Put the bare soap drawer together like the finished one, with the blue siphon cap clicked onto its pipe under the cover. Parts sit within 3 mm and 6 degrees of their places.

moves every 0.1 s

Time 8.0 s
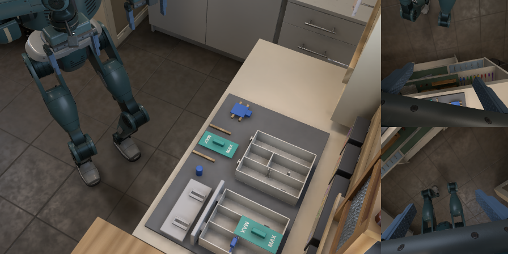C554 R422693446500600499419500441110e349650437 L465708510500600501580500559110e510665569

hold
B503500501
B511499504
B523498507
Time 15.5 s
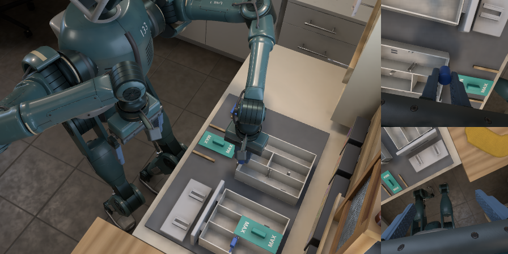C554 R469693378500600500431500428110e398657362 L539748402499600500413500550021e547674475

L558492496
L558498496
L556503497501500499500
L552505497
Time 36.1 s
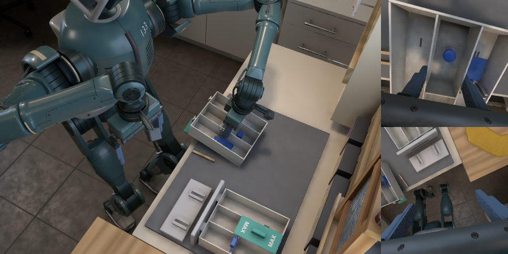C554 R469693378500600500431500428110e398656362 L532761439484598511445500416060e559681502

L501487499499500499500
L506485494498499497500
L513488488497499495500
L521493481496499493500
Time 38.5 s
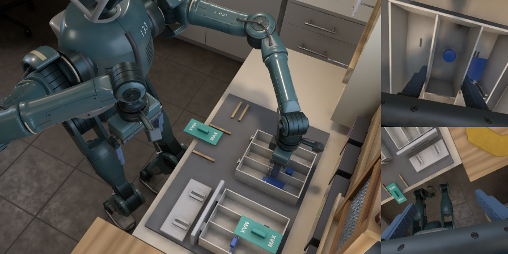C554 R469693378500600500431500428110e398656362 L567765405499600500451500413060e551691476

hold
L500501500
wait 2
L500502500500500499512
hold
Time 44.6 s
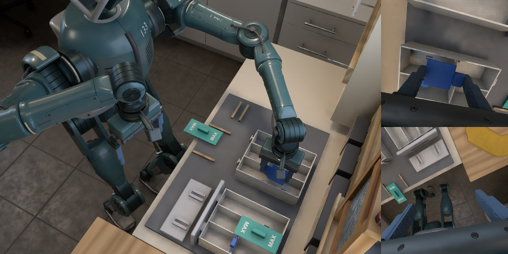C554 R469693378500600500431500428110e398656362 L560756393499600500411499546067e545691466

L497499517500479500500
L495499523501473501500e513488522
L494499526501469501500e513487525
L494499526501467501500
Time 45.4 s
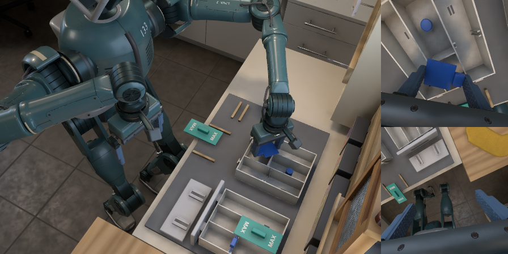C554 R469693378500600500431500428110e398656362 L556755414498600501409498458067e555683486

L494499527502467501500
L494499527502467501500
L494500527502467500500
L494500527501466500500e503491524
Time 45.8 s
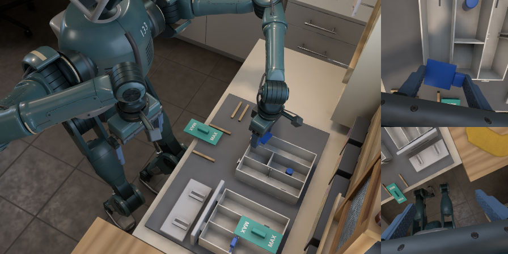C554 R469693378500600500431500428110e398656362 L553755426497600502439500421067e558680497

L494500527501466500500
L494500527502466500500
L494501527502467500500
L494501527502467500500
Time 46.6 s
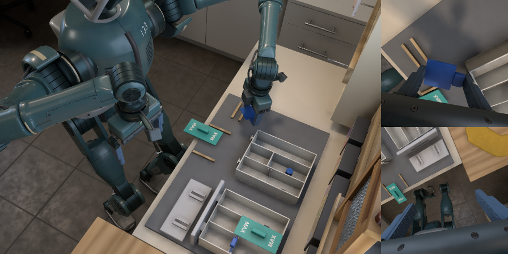C554 R469693378500600500431500428110e398656362 L548755449494600503533504406067e558676518

L493506527502467500500e498507526
L494513527503467500500e499514525
L495520525503469500500e500517522
L495525522502473500500e500519519
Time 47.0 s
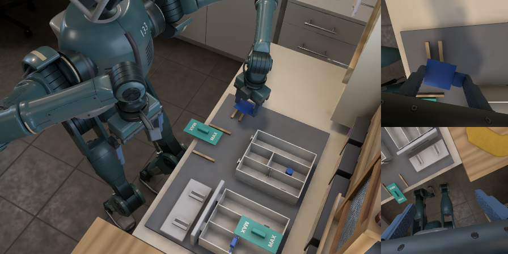C554 R469693378500600500431500428110e398656362 L546761460493600503572507431067e558681528

L496524517501479500500e499516515
L497519512501485500500e499513510
L498510506501493500500
hold
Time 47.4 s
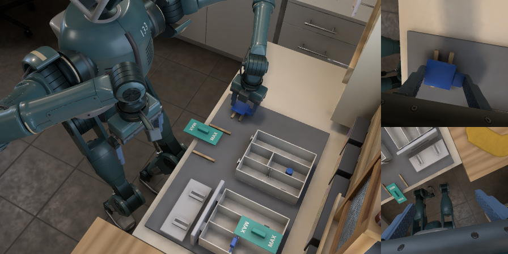C554 R469693378500600500431500428110e398656362 L545768465493600503583508445067e557687533

L500500500500500500500
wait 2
L501502500
L501505500
L500506500
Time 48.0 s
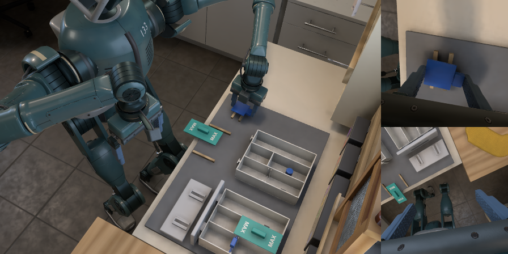C554 R469693378500600500431500428110e398656362 L545769465492600503583508445067e557687533

L500505500
L501505500
L501505500500500500513
L500503499
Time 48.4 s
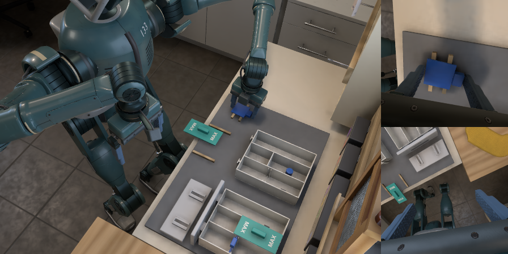C554 R469693378500600500431500428110e398656362 L545771465493600503583508445077e558688532

hold
hold
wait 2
L500492501
L500483500
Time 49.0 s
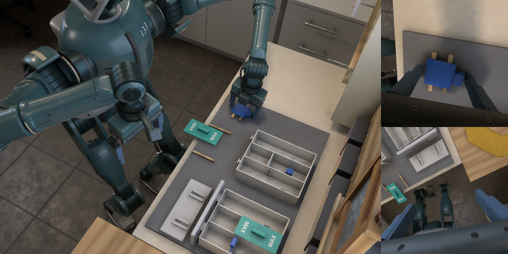C554 R469693378500600500431500428110e398656362 L545770465492600503583508445080e558688532

L500479499499504501500
L501482498499509503464
L503489497498516506500
L504495496497523508500
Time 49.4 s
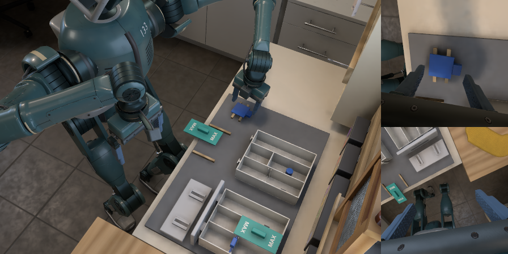C554 R469693378500600500431500428110e398656362 L546763464488599503575511435068e557686534

L505498496497528510500
L505499496497530511500
L505499495496531511500e503500490
L505499496495532511500
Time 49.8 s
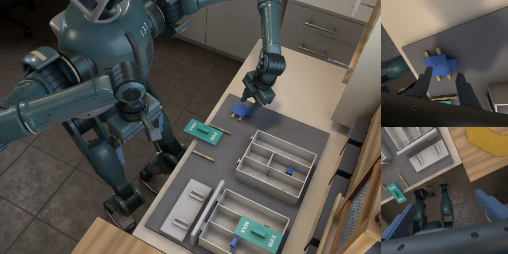C554 R469693378500600500431500428110e398656362 L548762462475597506539515409044e558687531

L505498496495532511500
L505499496496532511500
L506499496496531511500
L506498497496531511500
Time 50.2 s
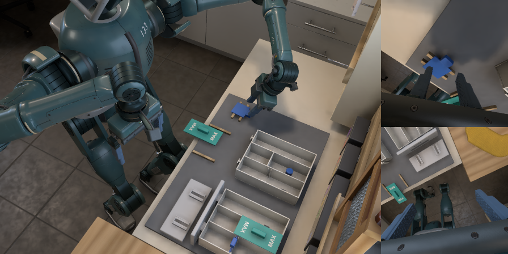C554 R469693378500600500431500428110e398656362 L550761460463592514491511401044e560689524

L506498497496531510500
L506498497496529509500
L505499498497522508500
L503500499498515506500
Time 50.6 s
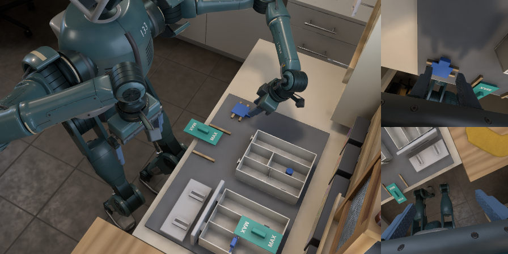C554 R469693378500600500431500428110e398656362 L552761459458587525452502412044e560691516

L502500500499508503500
hold
L500500500
hold
L500501500
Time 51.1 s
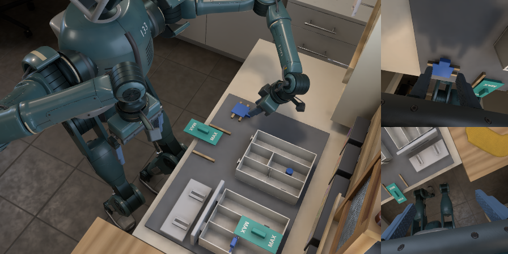C554 R469693378500600500431500428110e398656362 L553761459458586527446500416044e560692514

L499508501500501500500
L498516502
L496522504e500504499
L495522504e500505501
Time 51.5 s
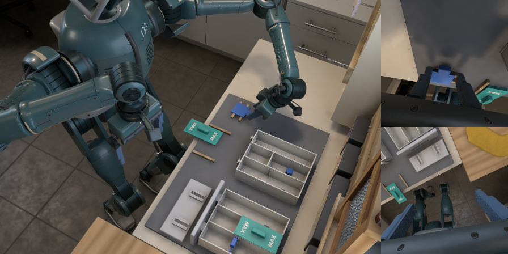C554 R469693378500600500431500428110e398656362 L552768460458586528445500416044e561693514

L495516504
L496509503
L498503501
hold
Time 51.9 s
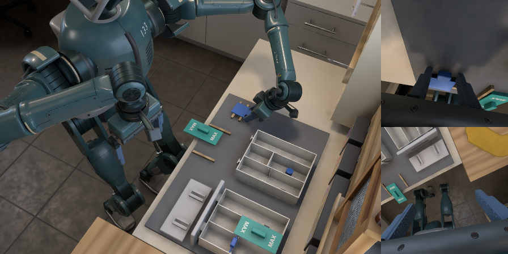C554 R469693378500600500431500428110e398656362 L550771461458586527445500416044e561695514

L500500500
L500500500500501500460
L500500500500501500460
L500500500500500500460
L500500500500500500467
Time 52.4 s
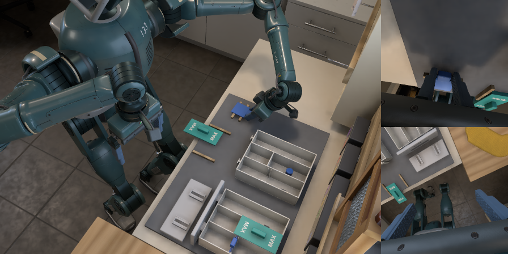C554 R469693378500600500431500428110e398656362 L550771461458586528445500417024e561695514

hold
hold
hold
hold
L500491499500500499500
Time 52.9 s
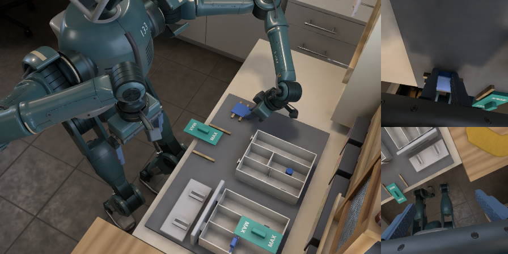C554 R469693378500600500431500428110e398656362 L550771461458586528445500417023e561695514

L501482496499500498500
L502476487495499492500
L502473476491499486500
L503469463487499479500
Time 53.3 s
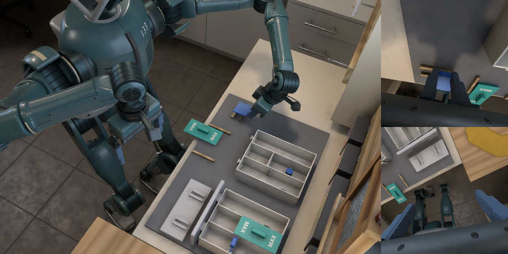C554 R469693378500600500431500428110e398656362 L551760454472594519445501416023e560690516

L505468453484499474500
L506468448483500471500
L506470448483499470500e495473479
L506473448482499470500
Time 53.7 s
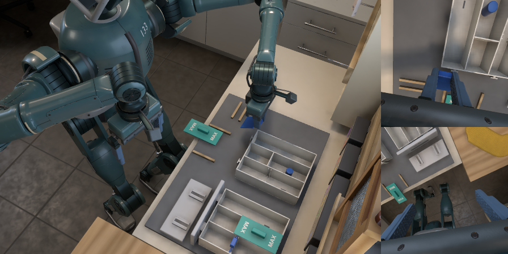C554 R469693378500600500431500428110e398656362 L553747432514599494447502415023e559680509

L506478449482499470500
L506483449482499470500
L505487449481500470500
L504490450481500471500
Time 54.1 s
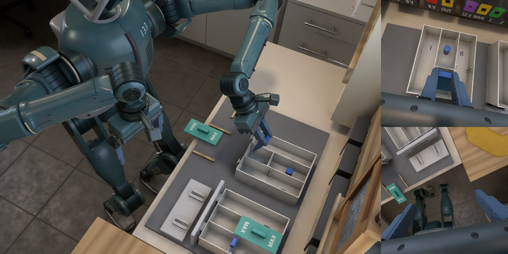C554 R469693378500600500431500428110e398656362 L555741410553579470449502414023e555674495

L503492453482499472500
L503496461485499476500e486507458
L502501471489500482500
L502508484494500490500
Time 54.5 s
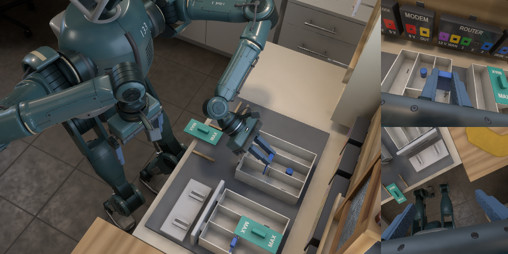C554 R469693378500600500431500428110e398656362 L556740395574552457449500414023e550677478

L501514494497500496500
L501511499499500498500
hold
hold
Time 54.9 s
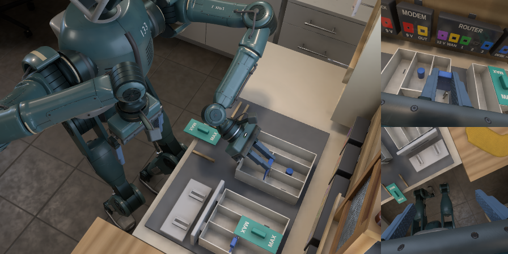C554 R469693378500600500431500428110e398656362 L556743395575549456450500414023e549680475

hold
L501502501500499501500
L502505502
L502507502500499500500
L501508501500499500500
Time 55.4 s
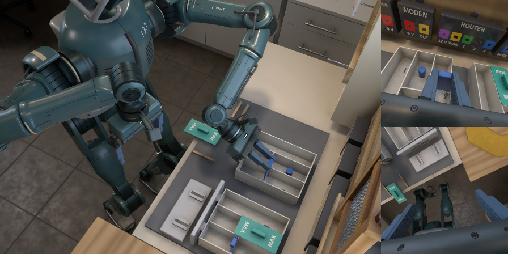C554 R469693378500600500431500428110e398656362 L557745395575550457451500413023e550681475

L500508500
L500507500
L500504500
hold
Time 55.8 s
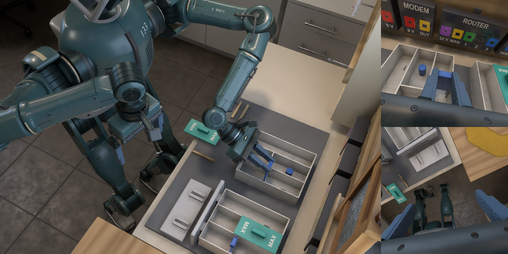C554 R469693378500600500431500428110e398656362 L557748395575550458451500413023e550683474

hold
L499508500
L499515500
L500521500e498509494
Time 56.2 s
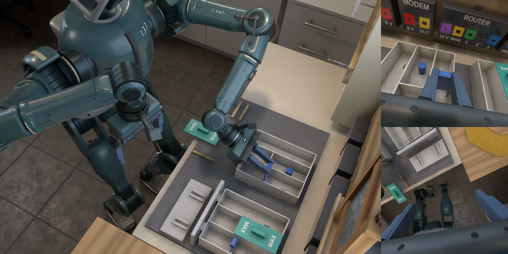C554 R469693378500600500431500428110e398656362 L557751395576550457451500413023e549685474

L500520500
L500517500
L500513500
L500507500
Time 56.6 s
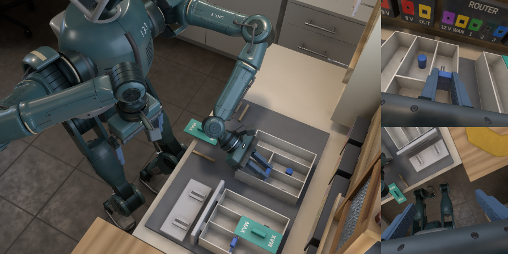C554 R469693378500600500431500428110e398656362 L557758395576550458451500413023e549689472

hold
hold
L500502500
L500500500500500500510
L500500500501500500507
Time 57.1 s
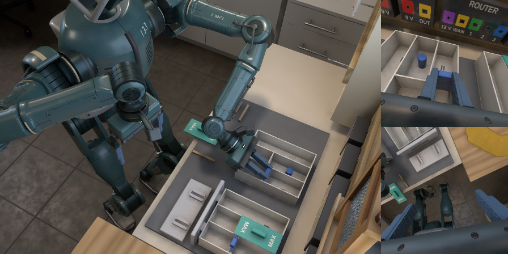C554 R469693378500600500431500428110e398656362 L557758395576550457451499413029e549689472

hold
hold
hold
hold
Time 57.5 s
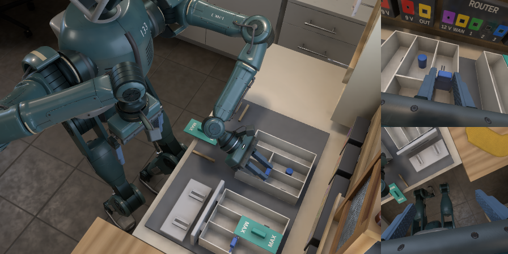C554 R469693378500600500431500428110e398656362 L557758395576550458451500413030e549689472

L500492500
L499484500500500501500
L496480503500500502500
L492481508501500503506
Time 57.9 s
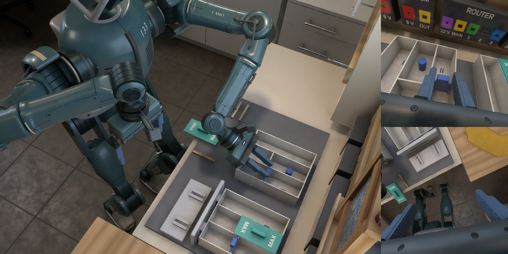C554 R469693378500600500431500428110e398656362 L556753396575551458451499413030e549686473

L485489516504500507500
L476499525506501511500e505488514
L466506534508501514500e506489516
L460509540510500517500e507494517
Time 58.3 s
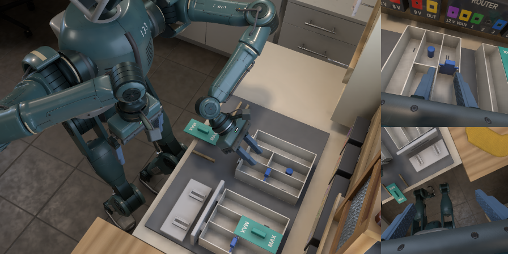C554 R469693378500600500431500428110e398656362 L546751406566564461450499413036e552681479

L456510544511500519500e507497518
L455510545511501519500e507499518
L454510546511501519500e506501516
L455509545511500519500e506502515
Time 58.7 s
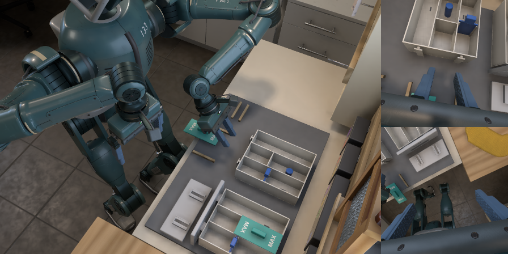C554 R469693378500600500431500428110e398656362 L527755425545585473449500414036e555680487

L459508541511500518500e505504513
L463507536509500515500e504507509
L472506527507500512500e503505507
L482504518505500508500
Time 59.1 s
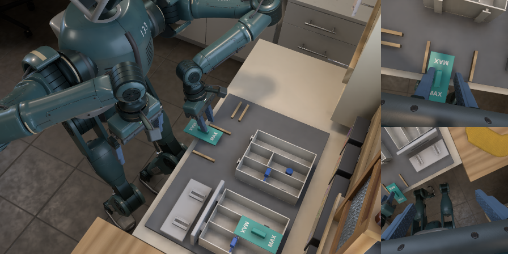C554 R469693378500600500431500428110e398656362 L512757441526595485449500414036e556682491

L491502508
hold
hold
hold
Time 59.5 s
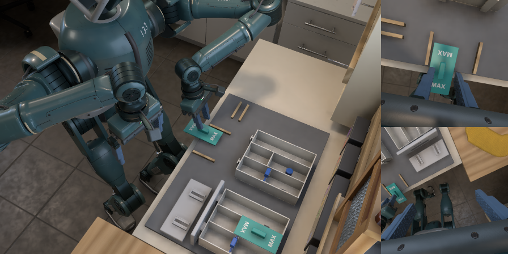C554 R469693378500600500431500428110e398656362 L510758443523596487449500414036e557682491

L498508503500500501500
L496517505500499501500
L498524504
L500525501
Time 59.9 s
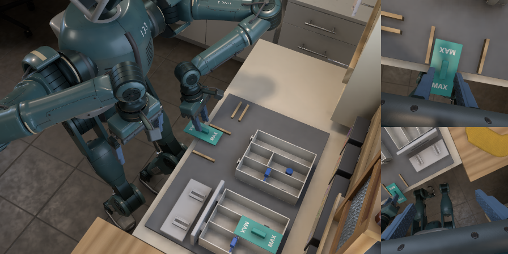C554 R469693378500600500431500428110e398656362 L509764444522597487450500414036e557687490

L501519500
L502511500
hold
hold
